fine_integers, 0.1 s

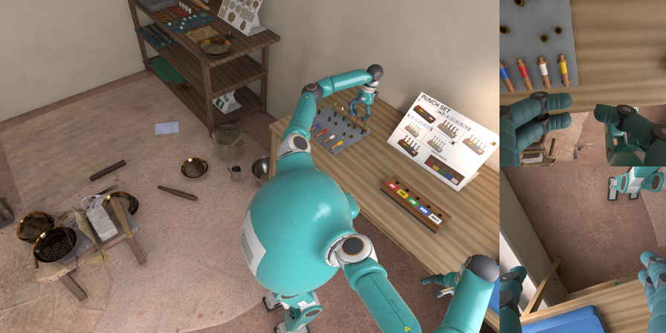R 277 -403 239, 0 0 -100, 0 100 0, 126, tips 0 -75 146, 12 74 147, -12 74 147. L 487 469 215, -16 -9 -98, 19 -98 6, 22, tips 0 20 129, 12 -19 130, -12 -19 130. Base. Camera -410 -584 1306, 21 63 -75, 95 -31 0
27738,-40259,23879,28,31411,50,12610,0,-7490,14558,1152,7365,14673,-1152,7365,14673,48747,46914,21527,30378,2842,-2656,2187,0,2009,12933,1152,-1889,13043,-1151,-1889,13043,0,0,0

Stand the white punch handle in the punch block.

27746,-40271,23819,28,31428,38,12610,0,-7487,14559,1151,7360,14675,-1152,7360,14675,46947,50150,18928,30506,3573,-2908,2218,0,2013,12921,1152,-1916,13056,-1152,-1916,13056,0,22,1
